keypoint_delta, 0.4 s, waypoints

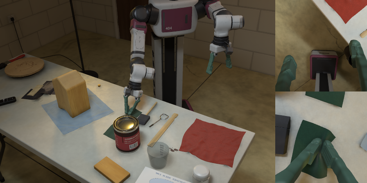R -96 891 1164, -26 89 -38, -82 0 57, 1. L 332 672 1171, 1 100 -9, -89 -3 -45, 100. Camera 908, -3 55 83, 100 6 0

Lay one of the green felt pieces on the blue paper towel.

R502446505491494493498494487 L499500499501501501501500501
